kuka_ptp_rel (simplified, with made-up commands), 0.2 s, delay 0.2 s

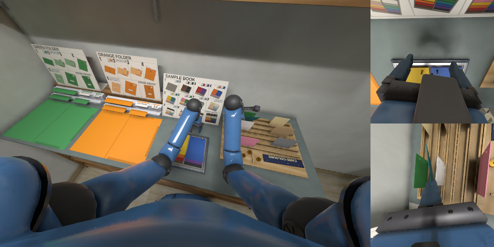R joints -3 22 108 -35 -107 -103, 585 -307 155, 31 -53 -79, -94 -7 -32, 1. L joints -27 29 87 -2 -112 6, 550 -18 63, 8 -1 -100, -36 -93 -2, 94. Torso joints 655. Base. Camera 103 4 731, 58 3 -81, 6 -100 0

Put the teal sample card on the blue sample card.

R: PTP_REL {A1 2.13, A2 -6.61, A3 8.48, A4 8.42, A5 6.26, A6 0.72}
R: GRIP(0.4)
L: PTP_REL {A1 0.02, A2 0.02, A3 -0.06, A4 0.01, A5 0.03, A6 -0.01}
